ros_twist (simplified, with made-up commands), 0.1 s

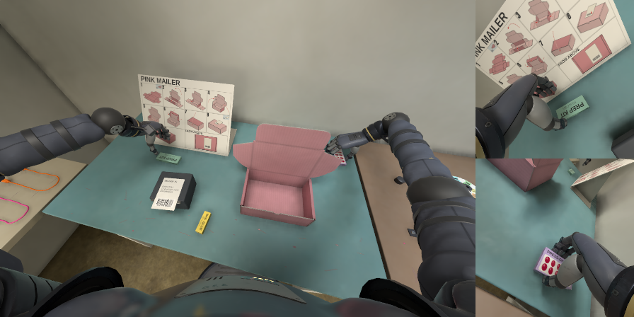R 580 -427 817, 0 0 -100, 11 99 0, 55, tips 15 7 125, 21 76 126, 4 77 125, -13 77 122, -28 72 109. L 557 327 901, 0 0 -100, -98 21 0, 68, tips 15 -5 124, 21 -88 125, 4 -88 125, -12 -88 122, -27 -88 109. Base. Head 2 52. Camera 125 3 1373, 62 2 -79, 3 -100 0

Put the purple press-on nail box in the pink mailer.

right_twist: {linear: {x: 0.002, y: 0.000, z: 0.059}, angular: {x: 0.00, y: 0.00, z: 0.00}}
right_gripper: {position: 0.039}
right_thumb: {thumb_x: 0.000, thumb_y: 0.000, thumb_z: 0.000}
right_index: {index_x: 0.000, index_y: -0.008, index_z: -0.010}
right_middle: {middle_x: 0.000, middle_y: 0.000, middle_z: 0.000}
right_ring: {ring_x: 0.000, ring_y: 0.000, ring_z: 0.000}
right_little: {little_x: 0.000, little_y: 0.000, little_z: 0.000}
left_twist: {linear: {x: 0.000, y: 0.000, z: 0.000}, angular: {x: 0.00, y: 0.00, z: 0.00}}
left_gripper: {position: 0.067}
left_thumb: {thumb_x: 0.000, thumb_y: 0.000, thumb_z: 0.000}
left_index: {index_x: 0.000, index_y: 0.000, index_z: 0.000}
left_middle: {middle_x: 0.000, middle_y: 0.000, middle_z: 0.000}
left_ring: {ring_x: 0.000, ring_y: 0.000, ring_z: 0.000}
left_little: {little_x: 0.000, little_y: 0.000, little_z: 0.000}
cmd_vel: {linear: {x: 0.000, y: 0.000}, angular: {z: 0.00}}
head: {pan: 0.00, tilt: 0.00}
